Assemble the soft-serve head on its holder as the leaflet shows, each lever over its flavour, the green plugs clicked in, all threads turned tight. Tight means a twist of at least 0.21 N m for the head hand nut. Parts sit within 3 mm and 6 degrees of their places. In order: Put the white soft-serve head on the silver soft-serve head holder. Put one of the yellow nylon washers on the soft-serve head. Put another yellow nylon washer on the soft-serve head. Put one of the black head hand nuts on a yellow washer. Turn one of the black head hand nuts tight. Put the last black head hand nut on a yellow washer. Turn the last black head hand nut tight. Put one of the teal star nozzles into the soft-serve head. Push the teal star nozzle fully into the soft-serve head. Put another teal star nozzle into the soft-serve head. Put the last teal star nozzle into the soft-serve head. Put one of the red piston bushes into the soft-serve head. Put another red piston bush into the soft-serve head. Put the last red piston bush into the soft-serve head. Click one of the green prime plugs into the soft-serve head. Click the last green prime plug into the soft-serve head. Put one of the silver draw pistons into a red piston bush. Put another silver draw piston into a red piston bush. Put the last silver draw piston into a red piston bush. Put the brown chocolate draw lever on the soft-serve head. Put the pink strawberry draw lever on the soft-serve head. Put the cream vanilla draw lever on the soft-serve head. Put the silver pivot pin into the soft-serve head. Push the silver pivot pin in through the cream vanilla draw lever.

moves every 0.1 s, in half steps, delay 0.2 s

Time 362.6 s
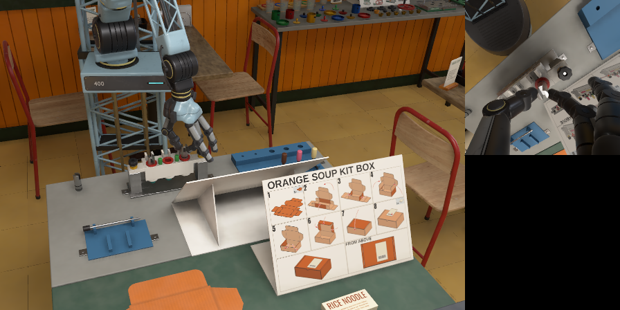C534 R469712577501600502596499471016t500480675i530594676m500519677r470603673e426547626

hold
Rm500484494
hold
Rt500513495i500501500m500480493
R497502504498500502500t500517493m500474489
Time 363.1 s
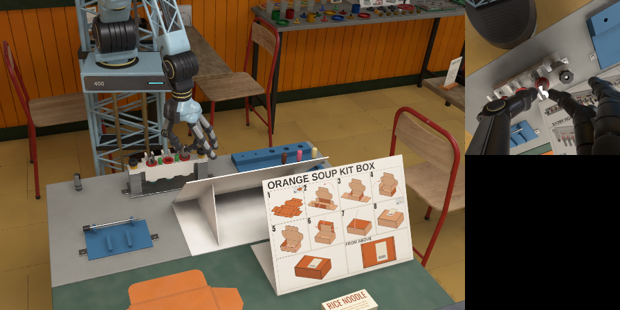C534 R469712577501600502598499480016t500480675i530594676m500519677r470603673e425547625

R497500506495504503500t500518492m500473488
R499500506497526504500
R499502504500552502500
R498502500500576500500i500499500
R500502500500592500500
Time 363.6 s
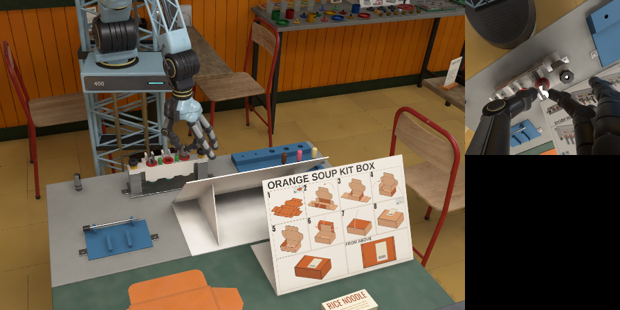C534 R469712577500600500594500467015t500480675i530595676m500519677r470603673e427547628

R500498502500596500500
R500498502500594502500
R500498500500586502500
R500500500500572500500
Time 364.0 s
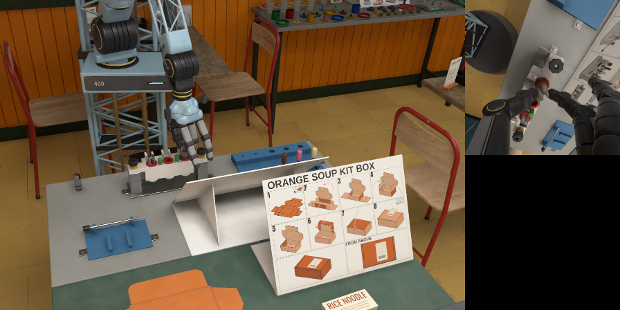C534 R469712577500600500553500415015t500480675i530594676m500519677r470603673e433546632

R500500500500550500500
R500500500500530500500
hold
R500500500500502500500
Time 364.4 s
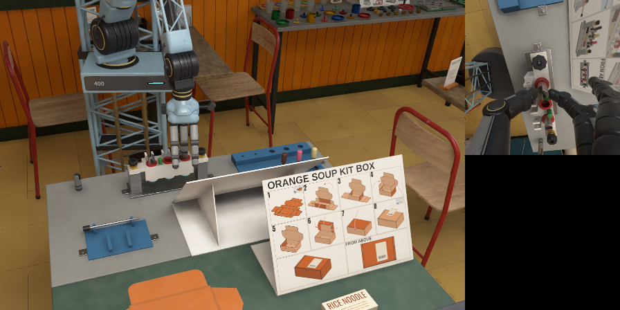C534 R469712577499600500508500400015t500480675i530594676m500519677r470603673e437547634

hold
hold
R500500500500500500500t500516493m500474489
R500502502t500515494m500477490
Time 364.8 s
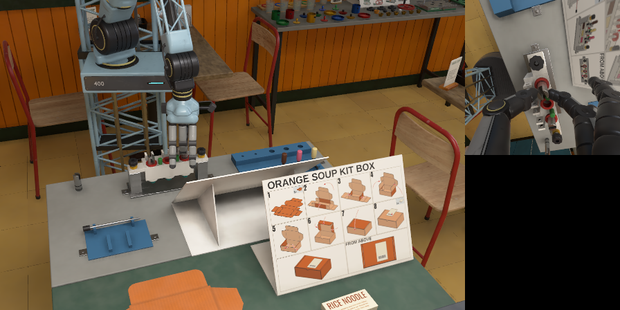C534 R469712577499600500505500400015t500480675i530594676m500519677r470603673e437547634

R497508504t500513495m500479492
R497508504m500480492
Rt500512496m500481493
Rt500511496
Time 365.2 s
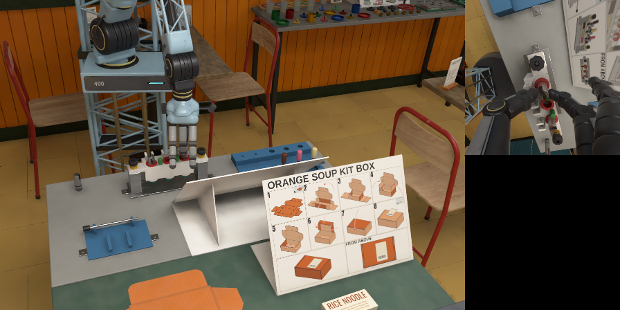C534 R469713578499600500505500400016t500480675i530594676m500519678r470603673e437547634

Rm500482493
R500500500
R500500500500484500500m500483494
R500500500500456500500t500511496
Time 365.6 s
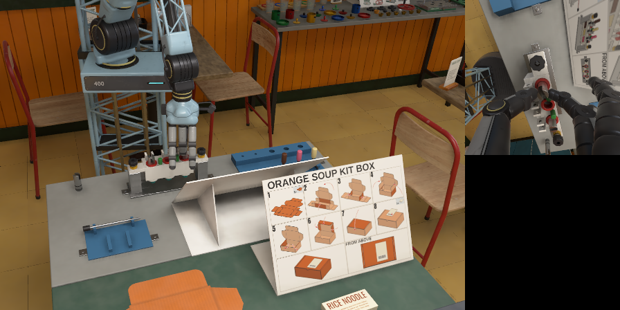C534 R469713578499600500505500400016t500480675i530594676m500519678r470603673e437547634

R500498500500432500500
R500498500500414498500e478498486
R500498500500404498500
R498500500500402500500
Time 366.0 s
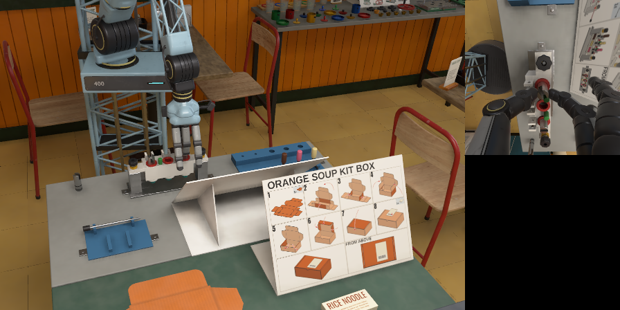C534 R469713578499600500541500409016t500480675i530594676m500519678r470603673e434547631

R498500500500410500500
R498498502500422500500
R500498502500442500500
R500498500502464500500
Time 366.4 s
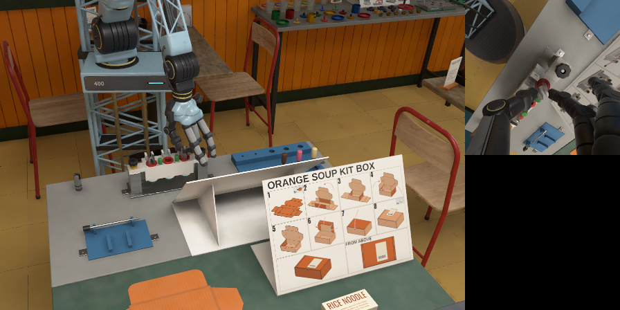C534 R469714578500600500590500457016t500480675i530594676m500519678r470603673e428547628

R500500500502482500500
R498500500
hold
hold
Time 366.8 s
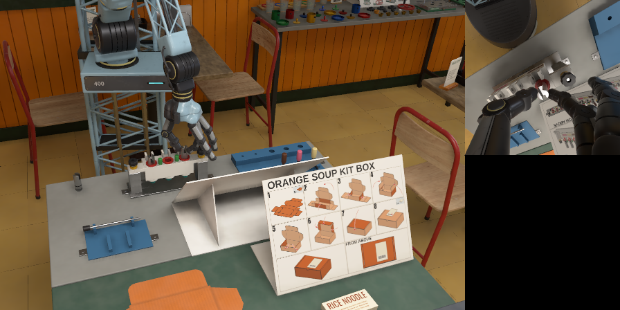C534 R469714578500600500598500480016t500480675i530594676m500519678r470603673e426547626

R498500500500500500500
R498500498500496500500
R499504496
R499508496
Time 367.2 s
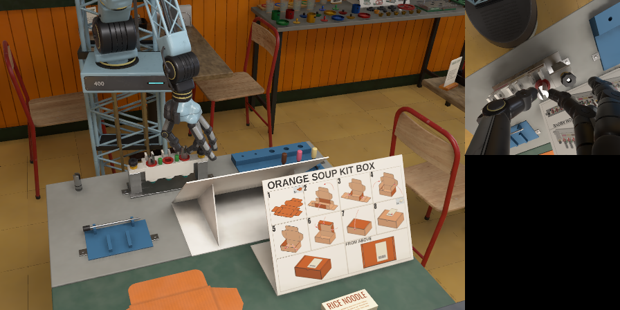C534 R469714578500600500598500481016t500480675i530594676m500519678r470603673e426547626

R498510500500498500500
R500510500
R500510500
R498510500
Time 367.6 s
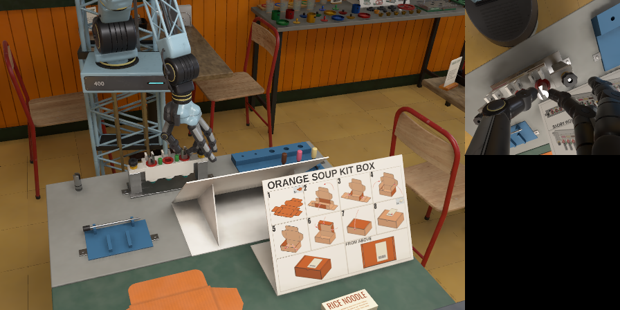C534 R469715577500600500599500483016t500480675i530594676m500519678r470603673e427548624

R498506500
hold
R500498500
hold
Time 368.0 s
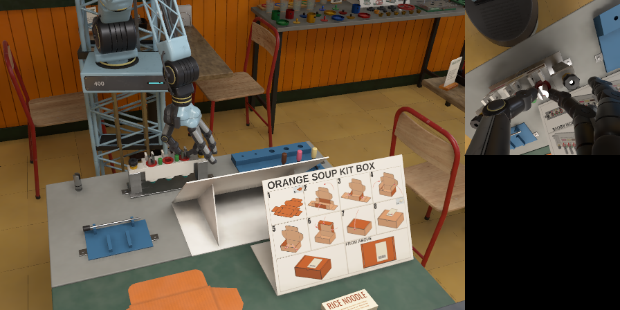C534 R469717577500600500598500483016t500480675i530594676m500519678r470603673e428549623

hold
R498500500
hold
hold
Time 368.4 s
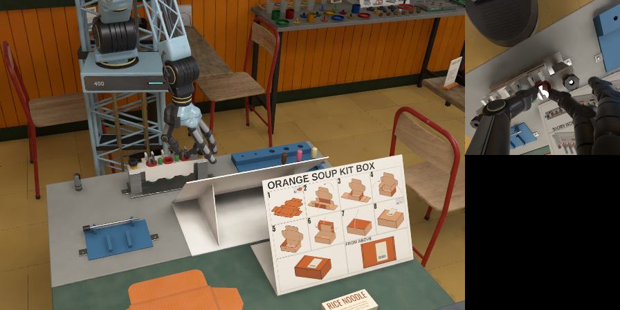C534 R469717577500600500598500483016t500480675i530594676m500519678r470603673e428549623

Rt500506498m500489497r500503498
Rt500501500m500498500r500501500
Rt500499500m500501500
hold
Rt500499499m500500499r500501500
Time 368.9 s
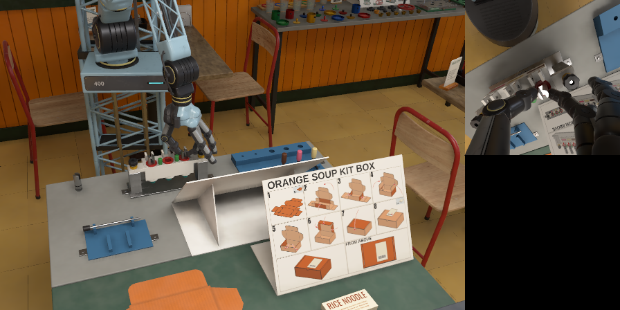C534 R469717577500600500598500483018t500479676i530594676m500521679r470603673e427549623

Rt500499500m500500499
Rt500496500i500504498m500503500r500502499
Rt500495500m500504500
Rt500495500m500503500
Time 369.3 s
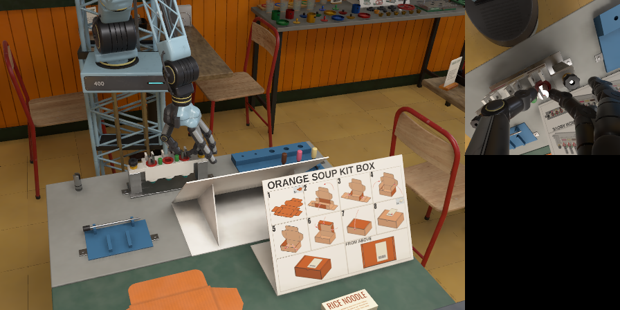C534 R469717577500600500598500483021t500478675i530595676m500522678r470604673e427549623

Rm500501500
R500492500t500499500i500507497r500505497
R500470500i500516491r500512492
R486452498498496500500t500499500i500519489m500501500r500510493
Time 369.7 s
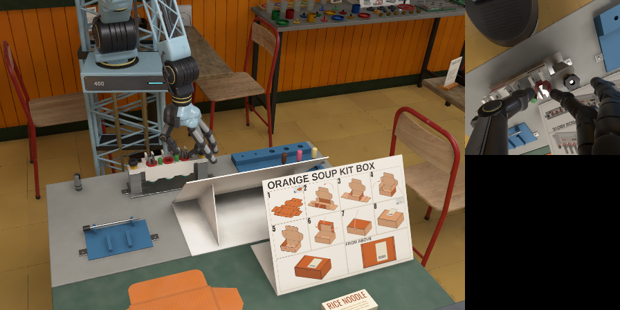C534 R469716577500600500599500483028t500473675i530599674m500525678r470606671e427549624

R454446495496490499500i500517488
R423458490494482497500i500512491r500509493
R403484485494476497500i500507494
R397504484492476497500
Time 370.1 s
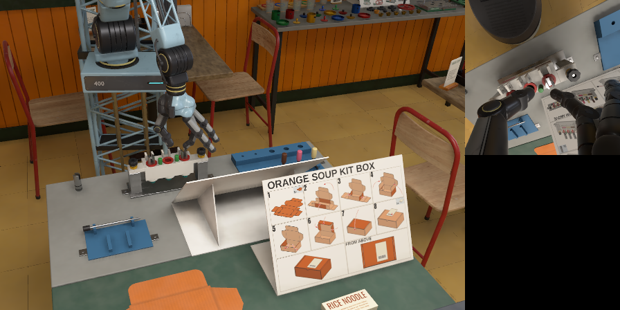C534 R460706576501600497600498490030t500472675i530620661m500525678r470617663e418543632

R399512484492476497500i500502498r500505496
R405510487492478499500e459494506
R411510488492480499500r500503497e465496505
R419508487492480499500e459496502
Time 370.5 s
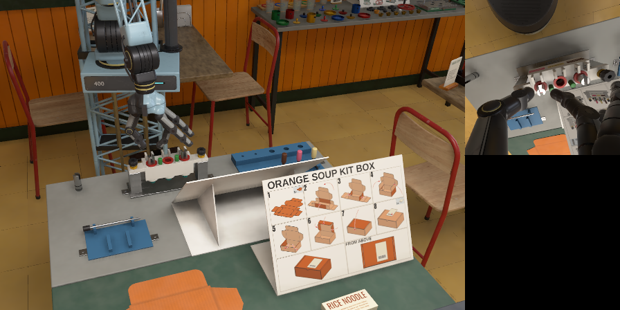C534 R438708572505600493600496509030t500472675i530624657m500525678r470623659e406541633

R421508490492480501500r500501499
R423508488492482501500
R427508491494482499500
R423508488494482499500e462502500
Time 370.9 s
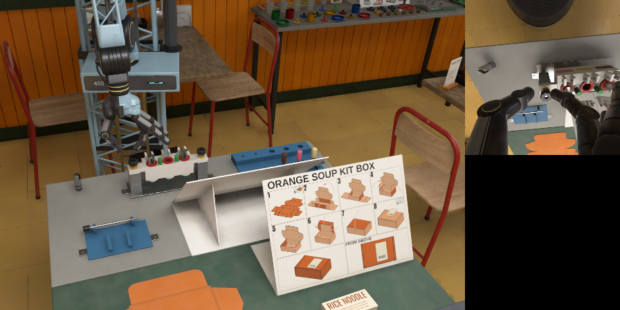C534 R421710570507599488597496524030t500472675i530624657m500525678r470625657e397540633

R417508487492482501500e465502501
R419508487490482500500e458504500
R425508490492482501500e456504497
R432508492494484501500e458506498
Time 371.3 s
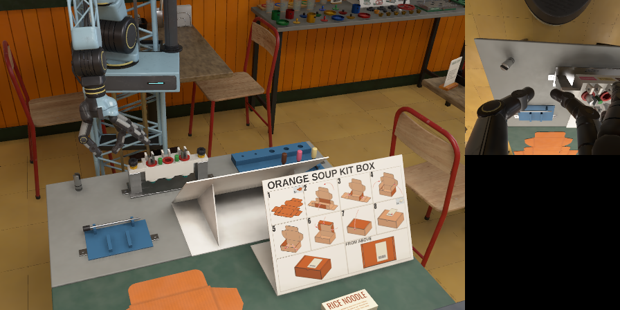C534 R404711567510598484593497537030t500472675i530624657m500525678r470625657e387541633

R443506491494486501500e456506499
R442514493494486501500e446512494
R436536492494486501500
R443552491494488501500
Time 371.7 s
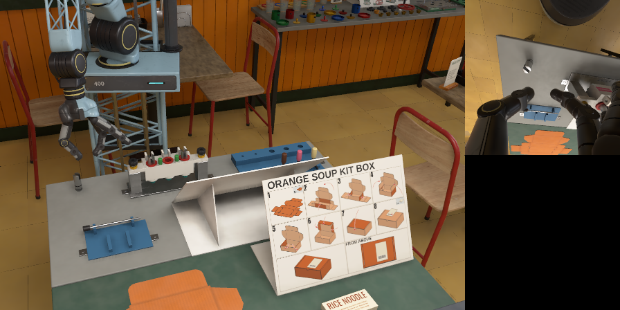C534 R391713565512597480588499548030t500472675i530624657m500525678r470625657e376543632

R465550493496492499500
R486538498
R498522500
R502510500
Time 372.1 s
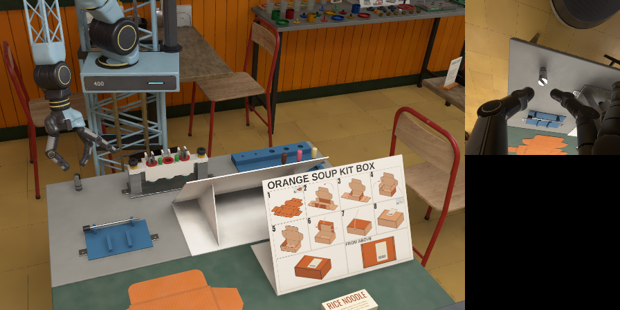C534 R382724564514597479584500554030t500472675i530624657m500525678r470625657e363550624

hold
hold
hold
hold
hold
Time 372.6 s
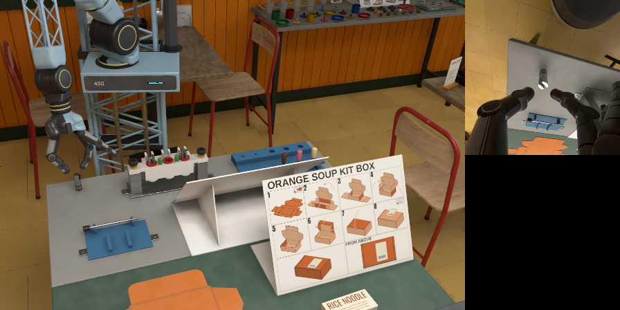C534 R383725564514597479584500554030t500472675i530624657m500525678r470625657e363551623

R501508496
R503516494
R505522495
R505524497
R502526498
